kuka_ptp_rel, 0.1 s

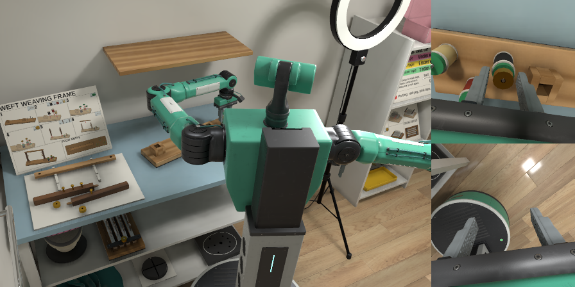R joints 0 80 -24 137 -115 81 -120, 336 -373 6, 0 0 -100, -16 -99 0, 76. L joints 84 24 -88 82 85 -88 -88, 658 88 98, 1 0 -100, -56 83 -1, 39. Torso joints 576. Base. Camera -1032 308 1151, 81 -9 -58, -7 -100 5

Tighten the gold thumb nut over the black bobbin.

R: PTP_REL {A1 -0.02, A2 0.03, A3 0.00, A4 -0.01, A5 0.01, A6 -0.05, A7 -0.01}
L: PTP_REL {A1 -0.15, A2 -0.01, A3 0.21, A4 0.11, A5 -0.32, A6 -0.24, A7 11.81}
